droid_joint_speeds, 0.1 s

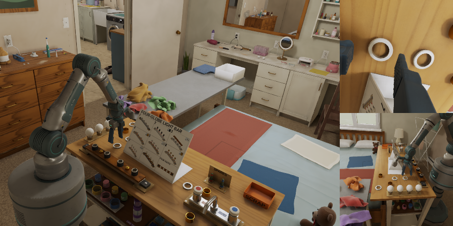R joints -10 37 113 -3 23 103, 555 90 864, 12 0 -99, 99 1 12, 70. Torso joints 187. Base. Camera -485 -1060 1863, 72 52 -46, 62 -78 7

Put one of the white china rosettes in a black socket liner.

[0.01, 0.04, 0.00, 0.00, -0.04, 0.00, 0.22, 0.000, 0.000, 0.000, 0.00]
